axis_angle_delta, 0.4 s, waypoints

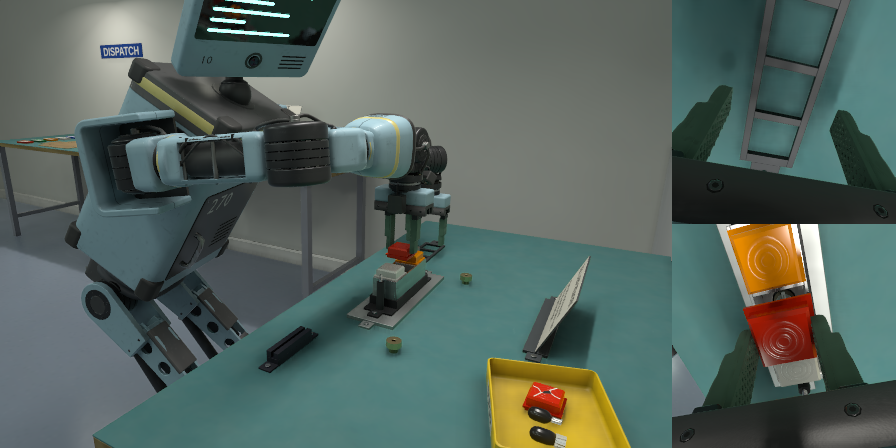R 520 -33 116, 0 -2 -100, 97 -25 0, 42. L 537 253 45, 1 0 -100, 97 -24 1, 77. Base. Camera 668 -997 442, -28 92 -28, 96 29 0

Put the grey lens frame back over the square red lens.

right position: 0.1 -0.1 0.0; rotation: 0.54 -0.83 -0.11 0.3; gripper: 3.9
left position: 0.0 0.0 0.0
base: 0.0 0.0 0.0
